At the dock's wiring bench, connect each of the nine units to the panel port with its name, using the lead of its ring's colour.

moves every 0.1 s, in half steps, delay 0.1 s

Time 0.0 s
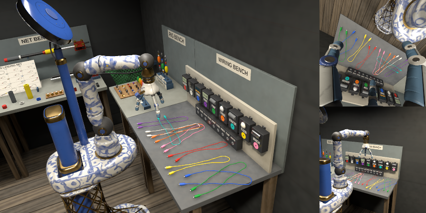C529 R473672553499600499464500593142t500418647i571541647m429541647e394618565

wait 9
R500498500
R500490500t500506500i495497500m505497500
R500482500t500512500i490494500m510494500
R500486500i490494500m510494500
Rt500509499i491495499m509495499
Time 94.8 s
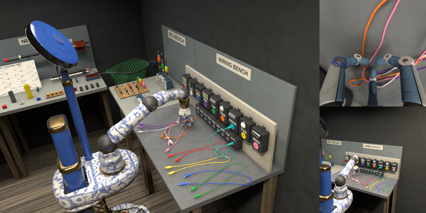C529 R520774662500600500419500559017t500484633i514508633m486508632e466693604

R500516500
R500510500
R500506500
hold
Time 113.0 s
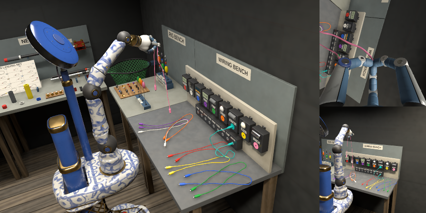C529 R485621649566542563554416500000t500492633i507505634m493505634e396648572

hold
hold
hold
hold
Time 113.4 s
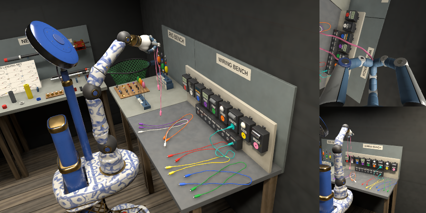C529 R485621649566542563554416500000t500492633i507505634m493505634e396648572

hold
hold
hold
hold
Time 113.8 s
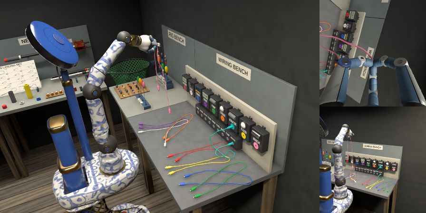C529 R485621649566542563554416500000t500492633i507505634m493505634e396648572

hold
hold
hold
hold
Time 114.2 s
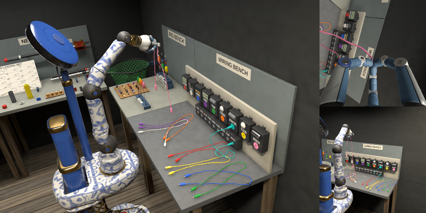C529 R485621649566542563554416500000t500492633i507505634m493505634e396648572

hold
hold
hold
hold
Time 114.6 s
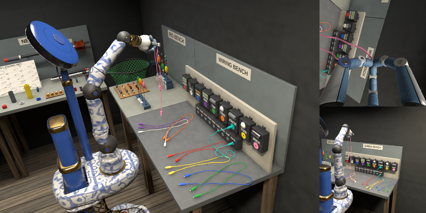C529 R485621649566542563554416500000t500492633i507505634m493505634e396648572

hold
hold
hold
hold
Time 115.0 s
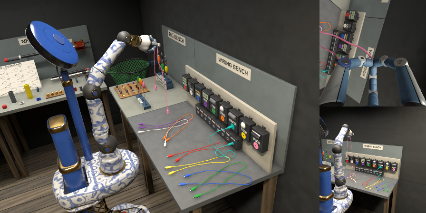C529 R485621649566542563554416500000t500492633i507505634m493505634e396648572

hold
hold
hold
hold
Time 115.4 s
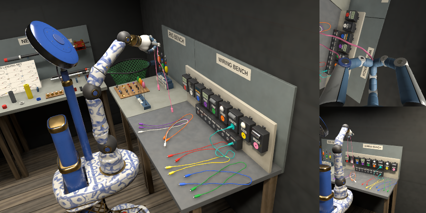C529 R485621649566542563554416500000t500492633i507505634m493505634e396648572

hold
hold
hold
hold
